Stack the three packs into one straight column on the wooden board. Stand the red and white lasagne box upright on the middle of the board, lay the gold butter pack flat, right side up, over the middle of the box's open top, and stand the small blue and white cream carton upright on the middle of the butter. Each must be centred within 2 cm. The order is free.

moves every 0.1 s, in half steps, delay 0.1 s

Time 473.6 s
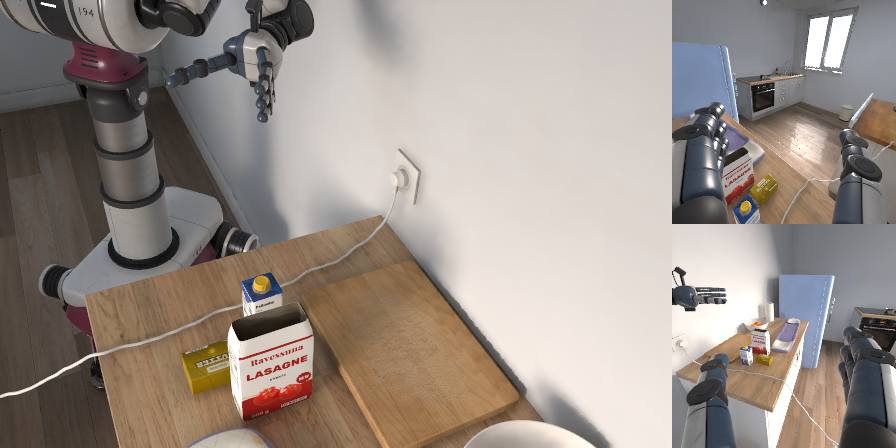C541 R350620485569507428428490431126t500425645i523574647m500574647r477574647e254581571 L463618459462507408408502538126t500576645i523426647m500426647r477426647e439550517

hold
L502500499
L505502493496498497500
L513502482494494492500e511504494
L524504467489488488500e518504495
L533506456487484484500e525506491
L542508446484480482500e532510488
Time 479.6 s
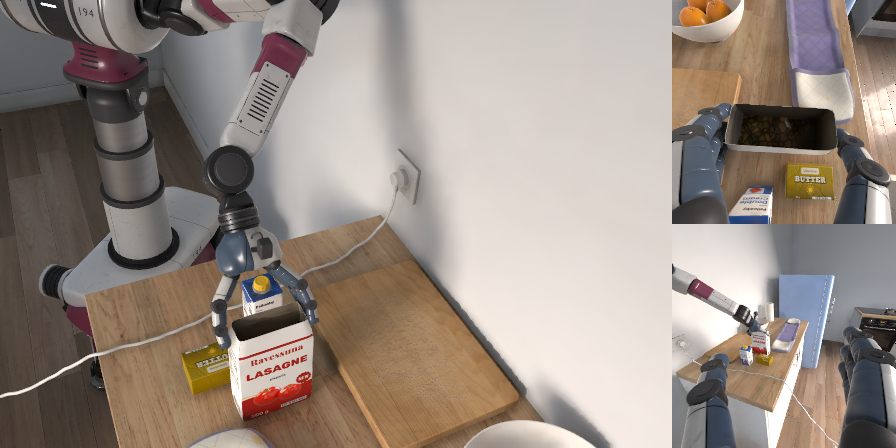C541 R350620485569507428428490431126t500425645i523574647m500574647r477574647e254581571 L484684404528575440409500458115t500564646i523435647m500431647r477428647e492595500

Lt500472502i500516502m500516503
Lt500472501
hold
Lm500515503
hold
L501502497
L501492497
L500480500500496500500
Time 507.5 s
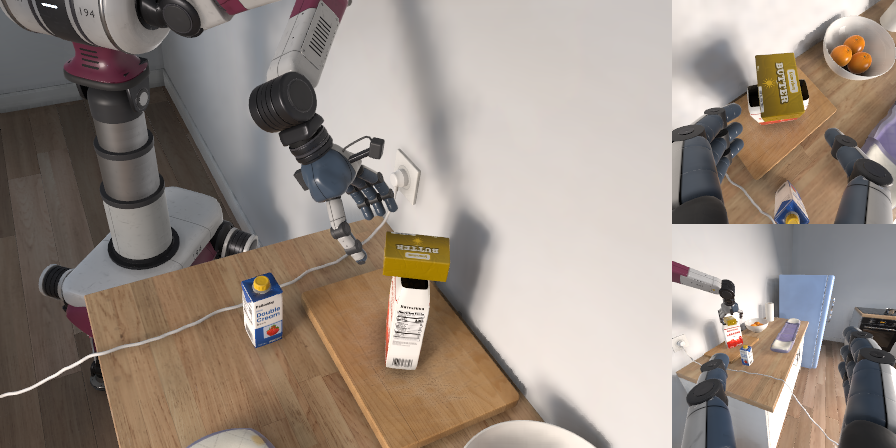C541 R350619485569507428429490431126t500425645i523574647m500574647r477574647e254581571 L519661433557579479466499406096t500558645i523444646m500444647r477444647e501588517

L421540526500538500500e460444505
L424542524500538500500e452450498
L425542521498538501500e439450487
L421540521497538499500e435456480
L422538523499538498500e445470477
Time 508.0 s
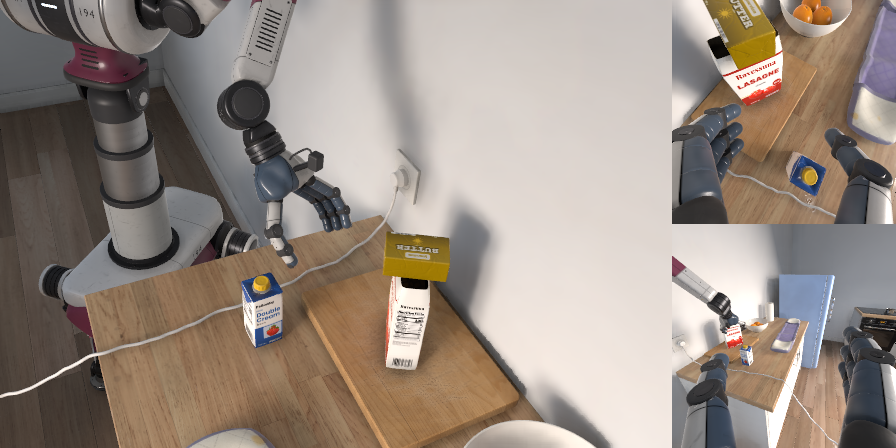C541 R350620485569507428428490431126t500425645i523574647m500574647r477574647e254581571 L498672438548578459436499423096t500558645i523444646m500444647r477444647e487571517

L426540523500538500500e465486480
L432540522500536500500e495506487
L440534518499532498500
L450526513499526498500
L464520510500518500500
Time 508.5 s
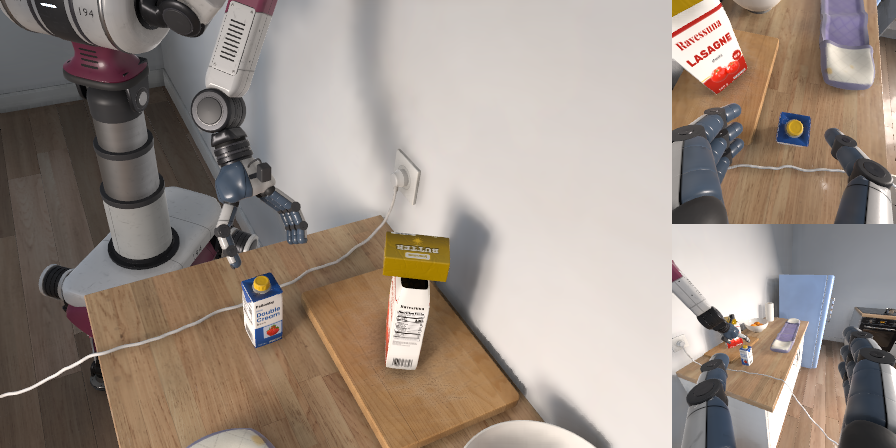C541 R350620485569507428428490431126t500425645i523574647m500574647r477574647e254581571 L479681443534577445415500448096t500558645i523444646m500444647r477444647e480569512

L474514507500512500500
L488506502498508501500
hold
hold
hold
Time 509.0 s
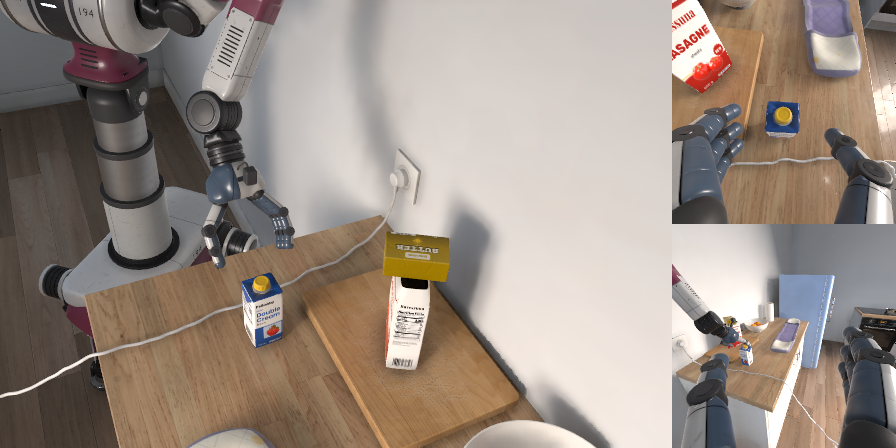C541 R350620485569507428428490431126t500425645i523574647m500574647r477574647e254581571 L475684444529576442411500455096t500558645i523444646m500444647r477444647e484572511

L501508497t500495500i500506500m500506500r500506500
L503520494500498500500t500489500i500512500m500512500r500512500
L507538487i500512500m500512500r500512500
L509554482t500492500i500505500m500505500r500505500
L509562479t500502500
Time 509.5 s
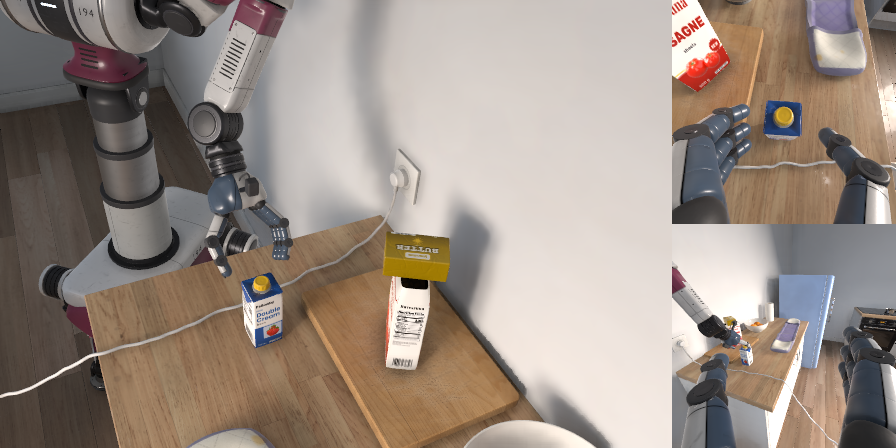C541 R350620485569507428428490431126t500425645i523574647m500574647r477574647e254581571 L475690443530576443411500454077t500549645i523455646m500455647r477455647e485576508

L510564481t500498500i500504500m500504500r500504500
L510556484500500500500t500501500i500502500m500502500r500502500
L509546486t500496500
L506532490t500493500i500504500m500504500r500504500
L502520495t500483499i500508500m500509500r500508500
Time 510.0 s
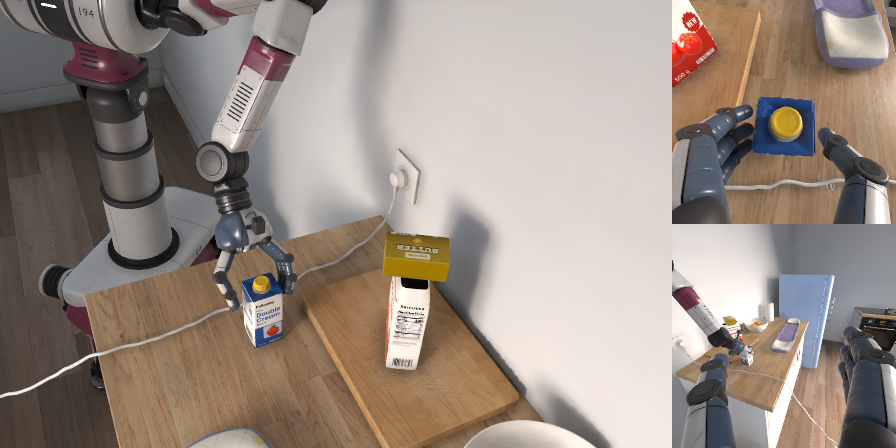C541 R350620485569507428428490431126t500425645i523574647m500574647r477574647e254581571 L478704438530577443411500454073t500548645i523457646m500457647r477457647e489590500

L501510497t500499500i500501500m500501500r500501500
Lt500502500i500497500m500497500r500497500
hold
hold
Lt500496500i500505500m500505500r500505500
Li500505500m500505500r500505500
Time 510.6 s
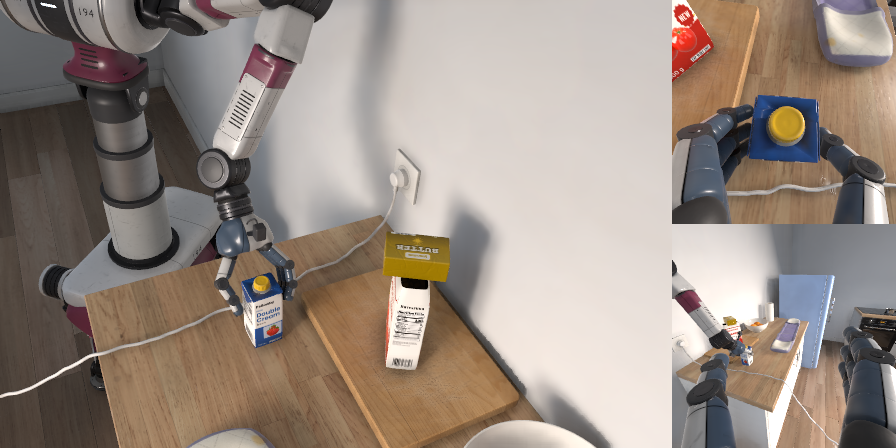C541 R350620485569507428428490431126t500425645i523574647m500574647r477574647e254581571 L478706437530576443411500454068t500544645i523458646m500458647r477458647e490593499

Lt500495500i500505500m500505500r500505500
Lt500495500i500505500m500505500r500505500
Lt500495500i500505500m500505500r500505500
Lt500495500i500505500m500505500r500505500
Lt500495500i500505500m500501500r500505500
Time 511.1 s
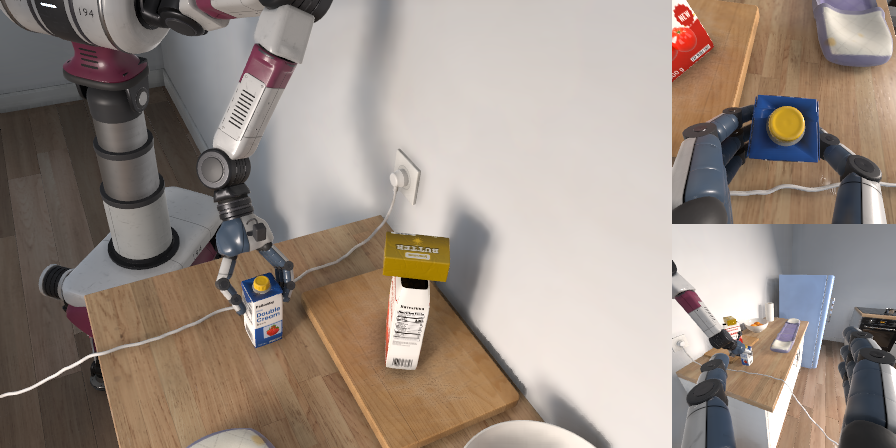C541 R350620485569507428428490431126t500425645i523574647m500574647r477574647e254581571 L478706437530576443411500454055t500538645i523465647m500465647r477465647e490593499

Lt500499500i500505500r500500499
Lt500490498i500504499m500505499r500505499
Lt500479494i500509498m500512498r500511498
Lt500470490i500514497m500516497r500516497
Lt500472491i500515497
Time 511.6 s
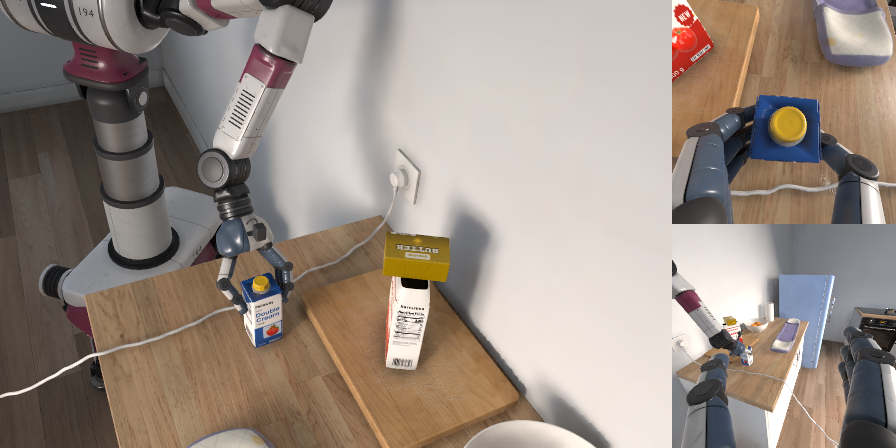C541 R350620485569507428428490431126t500425645i523574647m500574647r477574647e254581571 L478706437530576443411500454050t500535645i523467646m500466647r477467646e490593499

Lt500472491i500516497m500516497r500517497
hold
hold
L500488500500498500500
L500472500500496500500
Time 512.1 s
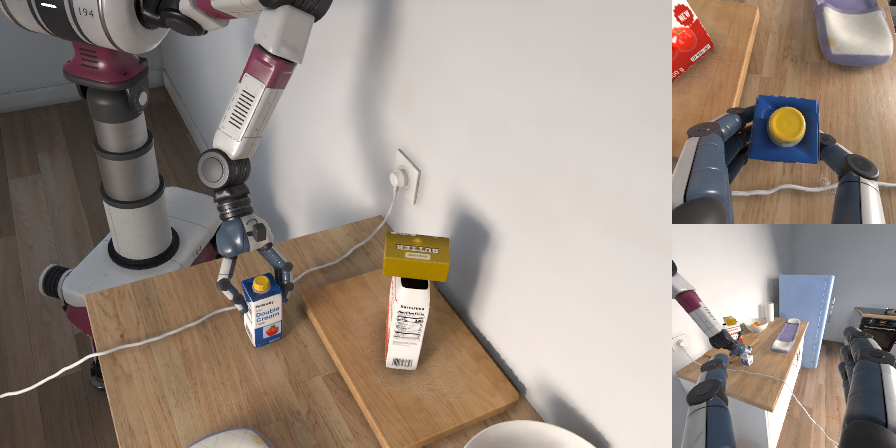C541 R350620485569507428428490431126t500425645i523574647m500574647r477574647e254581571 L478706437530576443411500454048t500533644i523468646m500467647r477467647e489593499

L500450500500494500500
L504430500500490500500
L514410497499484498500
L527400495500480500500
L537398494500474500500
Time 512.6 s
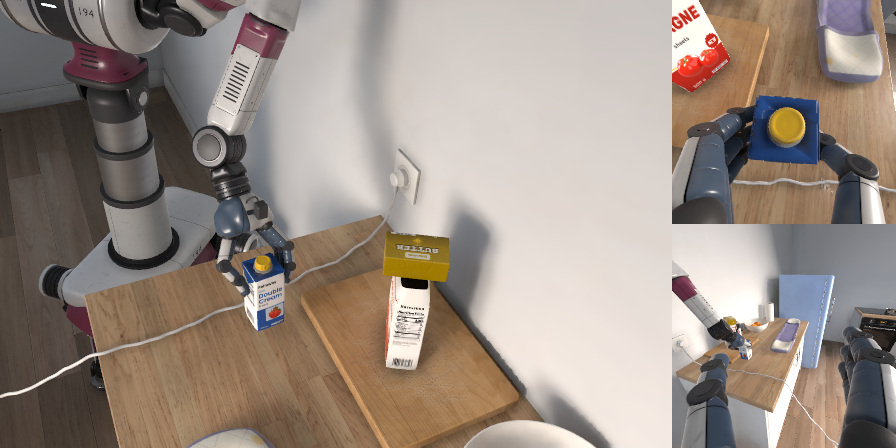C541 R350620485569507428429490431126t500425645i523574647m500574647r477574647e254581571 L480692437534576445415500447048t500533644i523468647m500467647r477467647e484580504

L545398492500472500500
L547400491502470499500e423428529
L549400490501470497500e395432519
L548396488499470498500e408446519
L548396488499470498500
